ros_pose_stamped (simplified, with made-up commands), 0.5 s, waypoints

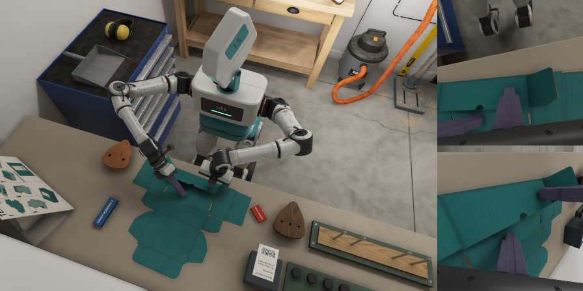R 532 -41 16, 25 62 -74, 28 69 67, 0. L 459 65 36, 0 -16 -99, 2 99 -16, 0. Base. Camera 908 228 1151, -50 -15 -85, -33 94 3
right_pose: {position: {x: 0.5316, y: -0.0409, z: 0.0161}, orientation: {x: 0.179, y: 0.917, z: 0.351, w: 0.069}}
right_gripper: {position: 0.0000}
left_pose: {position: {x: 0.4592, y: 0.0645, z: 0.0356}, orientation: {x: 0.012, y: 0.997, z: -0.079, w: 0.000}}
left_gripper: {position: 0.0000}
base: {forward: 0.0000, left: 0.0000, turn_left: 0.000}

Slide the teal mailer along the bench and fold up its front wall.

right_pose: {position: {x: 0.5263, y: -0.0409, z: -0.0025}, orientation: {x: 0.179, y: 0.923, z: 0.337, w: 0.051}}
right_gripper: {position: 0.0001}
left_pose: {position: {x: 0.4640, y: 0.0648, z: 0.0271}, orientation: {x: 0.012, y: 0.997, z: -0.078, w: 0.002}}
base: {forward: -0.0001, left: 0.0000, turn_left: 0.000}
